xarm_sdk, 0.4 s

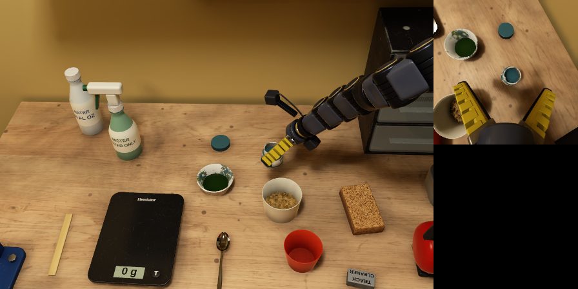R 405 -53 93, 49 -29 -82, -52 -86 0, 88. Camera 435 623 824, 11 -67 -73, -99 -9 -7
arm.set_servo_cartesian([405.3, -52.5, 93.2, -180.0, -34.9, -31.0])
arm.set_gripper_position(849)

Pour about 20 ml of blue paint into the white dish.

arm.set_servo_cartesian([398.9, -66.4, 92.7, -181.1, -36.8, -34.6])
arm.set_gripper_position(848)
